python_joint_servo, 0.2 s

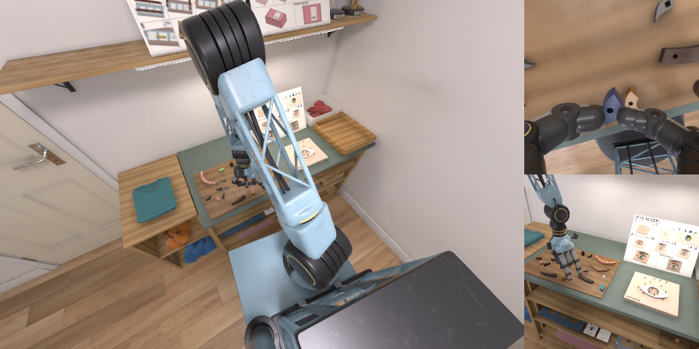R joints -21 36 -16 130 32 18 83, 539 64 77, -1 0 -100, -25 -97 0, 11, tips 0 -19 158, 30 95 176, 0 15 160, -30 98 175. Torso joints 522. Camera 9 177 904, 55 -21 -81, -36 -93 0
arm.servo_j([-0.375, 0.627, -0.279, 2.266, 0.553, 0.317, 1.441])
arm.gripper.move(0.011)
arm.move_thumb(0.000, -0.019, 0.158)
arm.move_index(0.030, 0.095, 0.176)
arm.move_middle(0.000, 0.015, 0.160)
arm.move_ring(-0.030, 0.098, 0.175)
torso.move(0.522)

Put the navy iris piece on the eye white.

arm.servo_j([-0.264, 0.644, -0.302, 2.228, 0.561, 0.346, 1.406])
arm.gripper.move(0.000)
arm.move_thumb(0.000, -0.012, 0.155)
arm.move_index(0.030, 0.094, 0.176)
arm.move_middle(0.000, 0.003, 0.154)
arm.move_ring(-0.030, 0.097, 0.176)
